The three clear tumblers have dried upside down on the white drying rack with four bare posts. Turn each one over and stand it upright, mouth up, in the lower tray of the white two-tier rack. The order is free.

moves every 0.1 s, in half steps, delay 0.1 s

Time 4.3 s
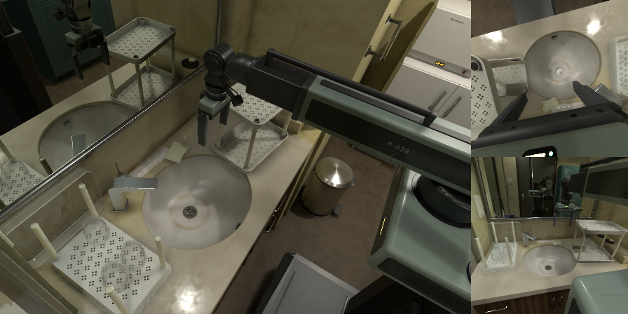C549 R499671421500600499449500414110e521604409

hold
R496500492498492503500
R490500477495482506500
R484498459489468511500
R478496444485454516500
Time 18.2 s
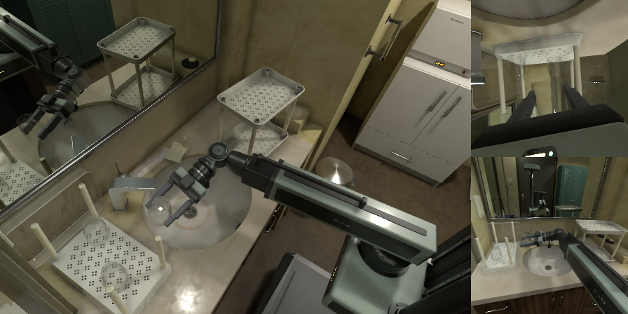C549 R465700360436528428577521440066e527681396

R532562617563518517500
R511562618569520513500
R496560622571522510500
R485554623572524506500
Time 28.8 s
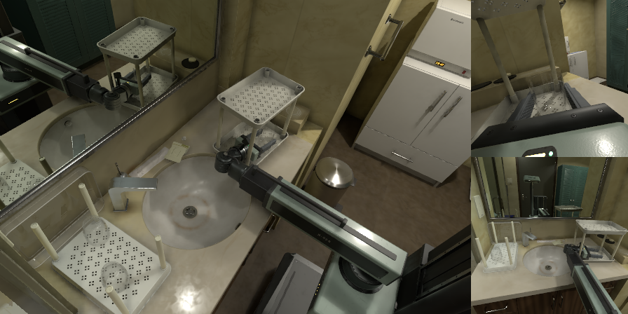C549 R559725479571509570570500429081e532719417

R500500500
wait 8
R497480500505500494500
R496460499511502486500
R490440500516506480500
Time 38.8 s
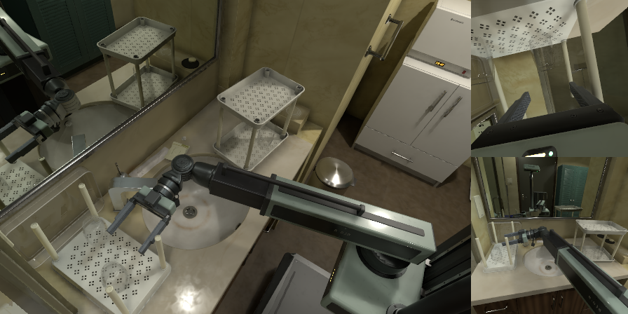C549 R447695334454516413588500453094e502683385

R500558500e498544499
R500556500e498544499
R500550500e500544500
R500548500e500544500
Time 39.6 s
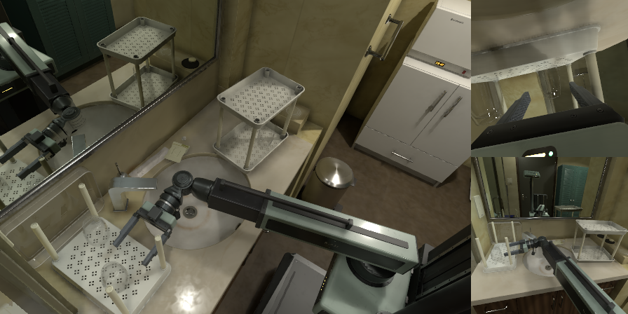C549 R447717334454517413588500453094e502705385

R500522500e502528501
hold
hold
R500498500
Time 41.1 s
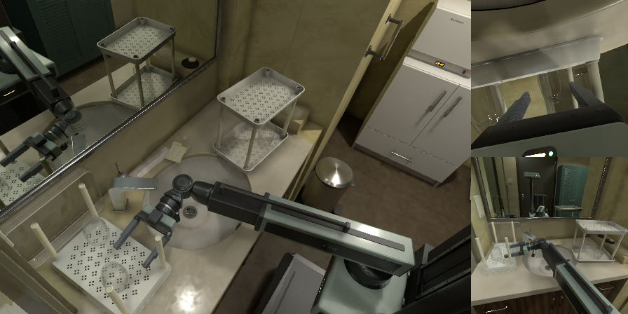C549 R447718333454516413588500453094e502708385

R478508457504500498500
R474508446
R474508446504500498500
R477508451
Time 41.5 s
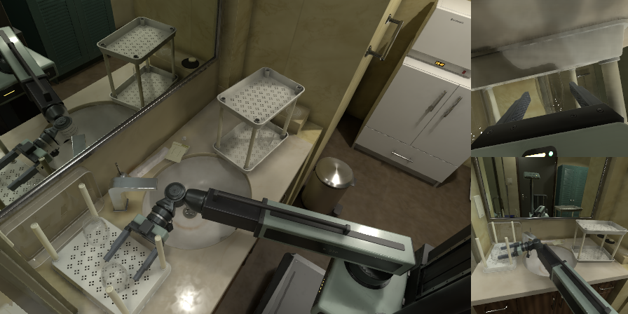C549 R441720322454519413589500453094e496708375

R483506464
R487504474503500500500
R493502489
R498500496
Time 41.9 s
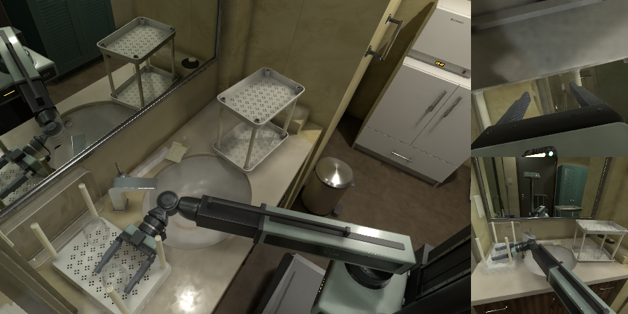C549 R438721316454520413589500453094e493708370

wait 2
R500498500500500500460
R501498498500500500460
R501500498500500500460
hold
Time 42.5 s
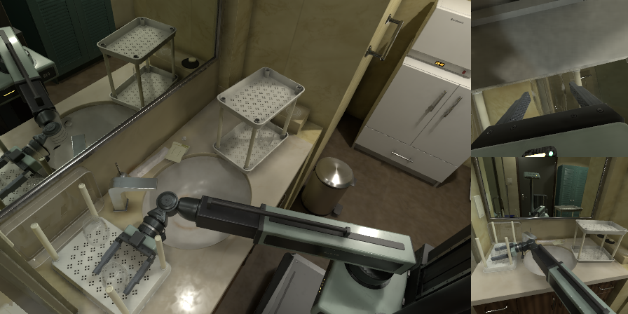C549 R438721316454520413588500453086e493708369

R500500500500500500460
R500500500500500500490
R500500500500500500490
R500500500500500500490
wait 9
R500496500
R500486500e501486498
R500470500e501468498
R501454498e501458498
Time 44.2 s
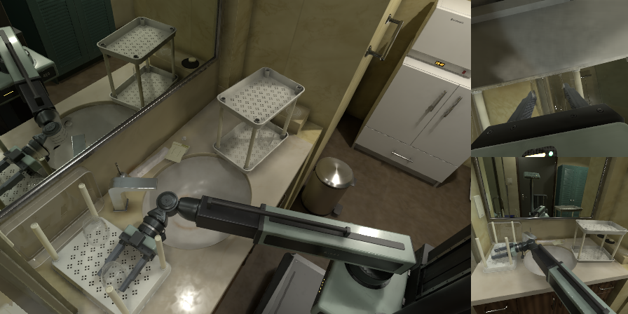C549 R438720316454520413588500453065e493707369

R501444498e503456500
R500442500e502456501
R500448500e502456501
R500450500e502456501
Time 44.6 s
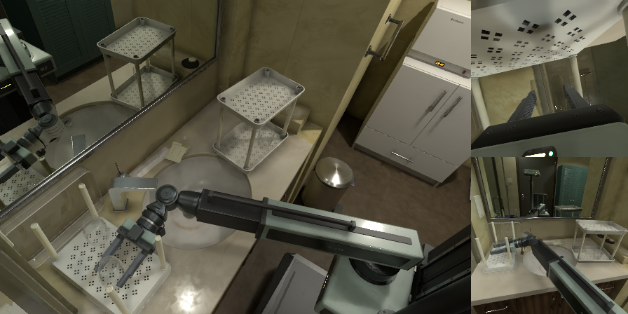C549 R438710316454519413588500453065e493697369

R500450500e503456500
R500450500e502456501
R502452501e503456500
R502456501e503456500
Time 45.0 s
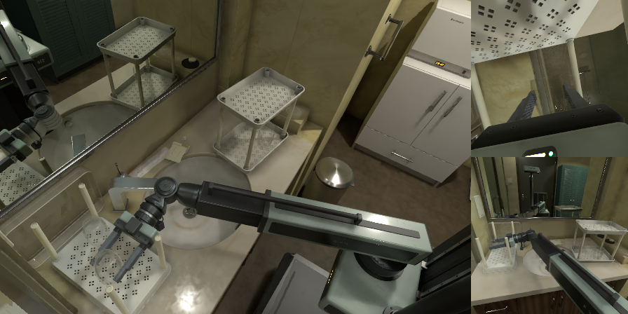C549 R438698316454519413588500453065e493684369

R500468500e501460498
R500484500e500478497
R500496500
hold
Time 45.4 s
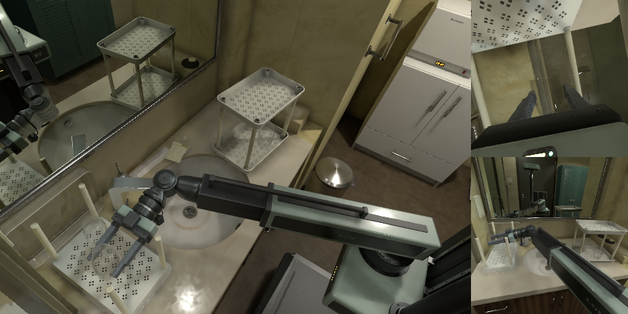C549 R438693316454520413588500453065e493679369

hold
hold
R522496543499502502504
R544496586500502503500
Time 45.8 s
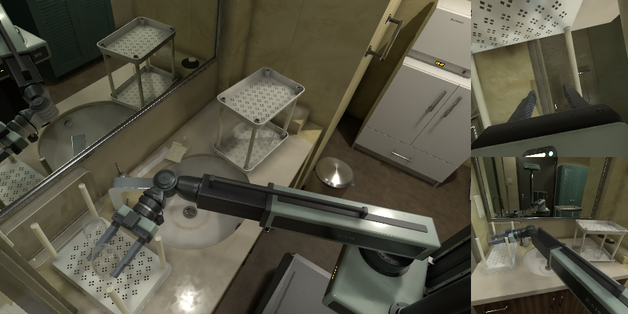C549 R440693319454520414588501453065e495679372

R558504604508502509500
R558518601517504514500
R564532604528508519500
R568544607539510525500
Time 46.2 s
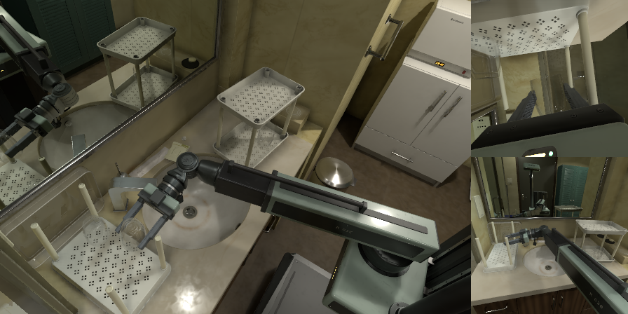C549 R451695339450523417586511451065e506679385

R568550607546512526500
R563554608551512525500
R556558610557512522500
R546558613561514520500
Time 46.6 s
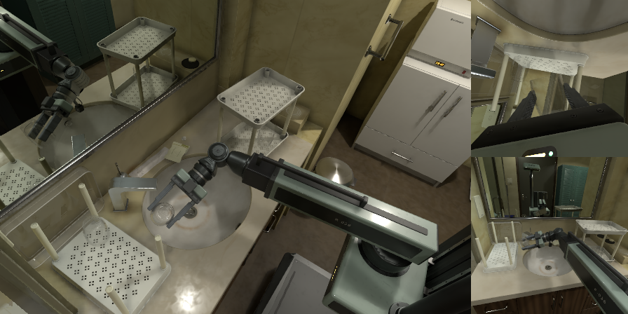C549 R467707365435541436575548455065e533679397

R530558618563514517500
R513554625567516512500
R495550629568522508500
R484540627570526504500
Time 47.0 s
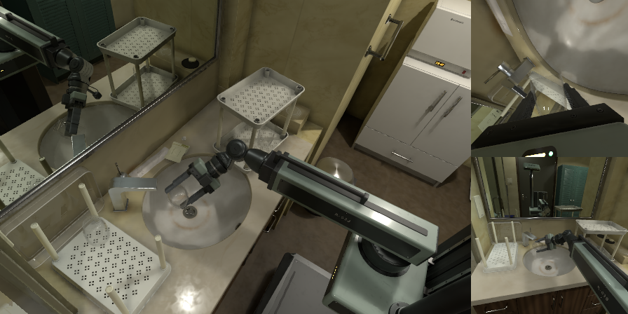C549 R471717387426556463566570473065e542679399

R479528621570532499500
R481516615567538496500
R489502601563540494500
R502490585559540490500
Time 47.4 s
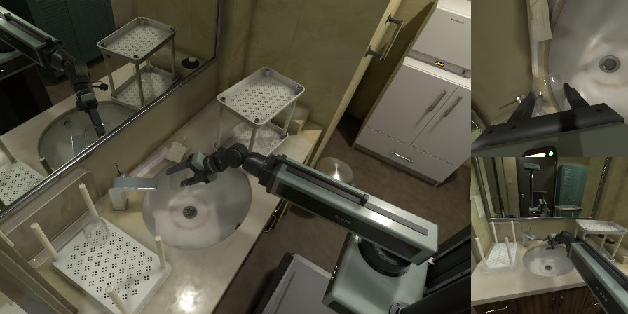C549 R468723415426565517565576496065e540679392

R517476569554542489500
R528466558554542486500
R542458551555544482500
R552446546554548476500
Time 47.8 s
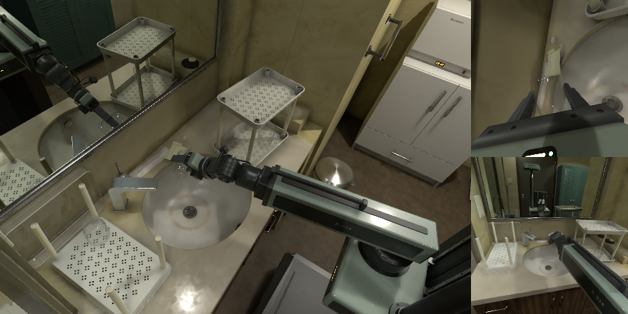C549 R473718427442558557572569503065e536679383

R565436541554550471500
R574428533551552464500
R579424526546554458500
R579422519542556454500
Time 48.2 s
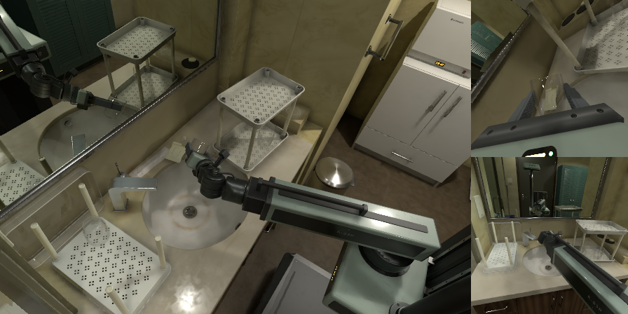C549 R488706435481540590587548497065e526679370

R580422515535556449500
R577424509528554448500
R568432508520550455500
R556442503514544460500
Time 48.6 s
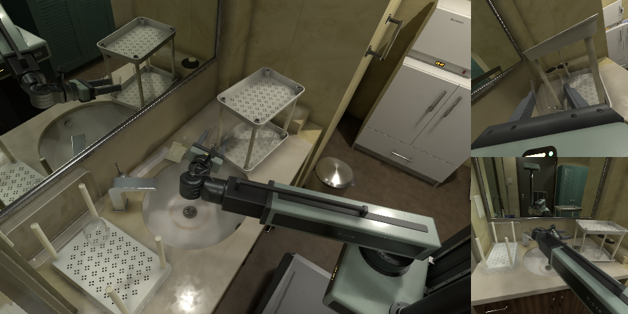C549 R504691438529517594593517468065e511679369

R540456501509534469500
R528468499505524478500
R516482500501514488500
R506490499501506496500
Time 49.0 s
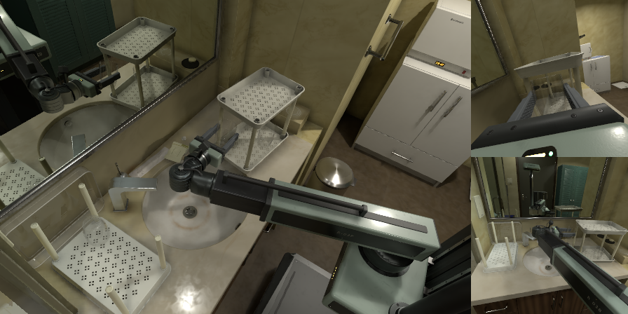C549 R512683438552505586586500448065e503679374

hold
R500498500
hold
R500508500e500506500
R500520500e500520500
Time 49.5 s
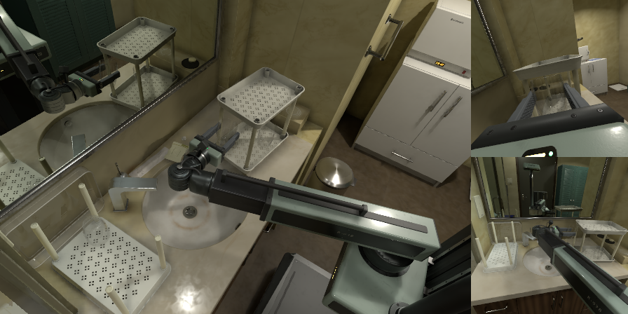C549 R513682438553504585585500447065e502679375

R500534500e500534500
R500548500e500542500
R500558500e502544501
R500554500e502544501
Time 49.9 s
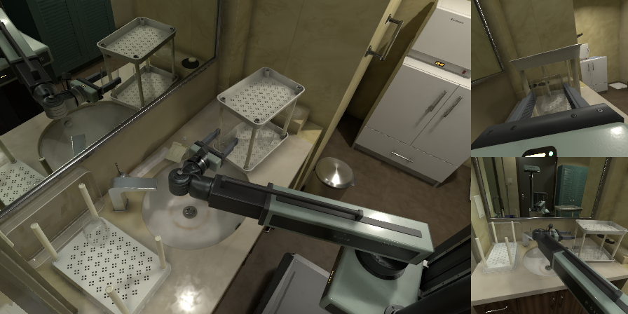C549 R513691438553505585585500447065e502686375

R500550500e502544501
R500548500e501544498
R500548500e501544498
R500548500e501544498
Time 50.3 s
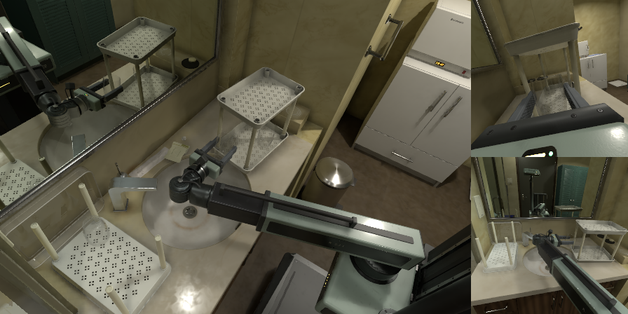C549 R513701438553506585585500447065e502696375

R501548498e503544500
R501544498e501544498
R500534500e500542500
Re500524500
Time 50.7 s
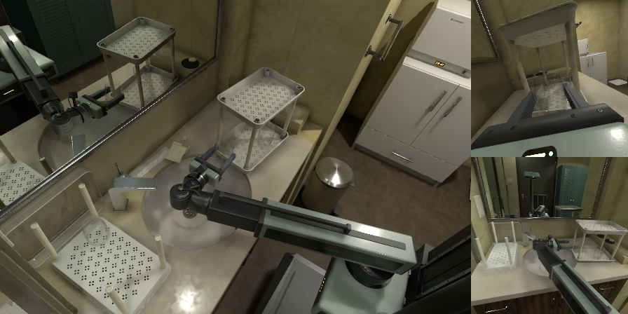C549 R513712438553505585585500447065e502708375

R502502501
hold
R500500500
hold
hold
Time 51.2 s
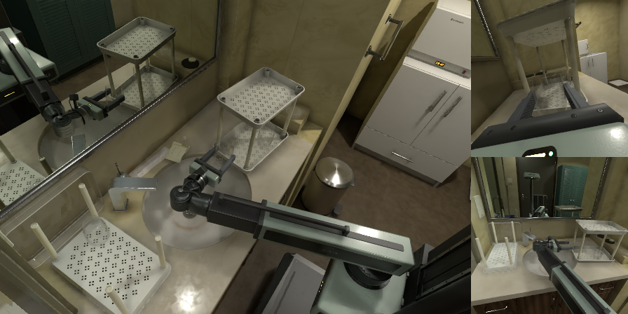C549 R513712438553505585585500447065e502709375

R507498508500502500500
R514498521500504500500
R523498536500508500500
R531498545501512498500
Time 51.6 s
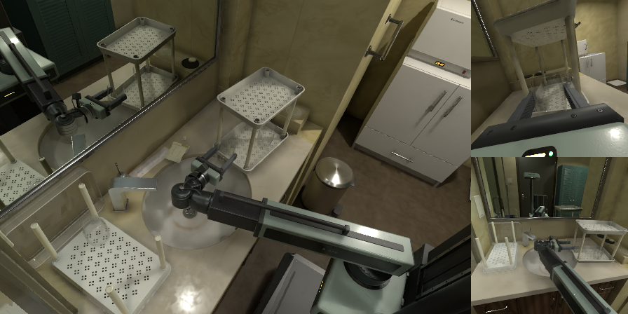C549 R516712442556504583583500444065e503709380

R537498557500510500500
R539498567
R540498572500498500500
R537500573500490500500
